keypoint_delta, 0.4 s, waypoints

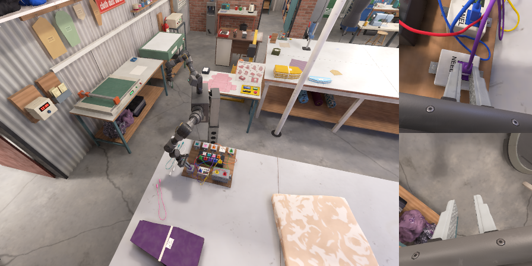R -399 1310 2003, -1 100 -1, 71 0 -71, 27. L -111 1425 835, 57 81 -16, -27 0 -96, 13. Base. Camera 2391, -1 75 66, 100 1 0

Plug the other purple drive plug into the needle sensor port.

R500500499 L500511500501502512495502487 B500500500
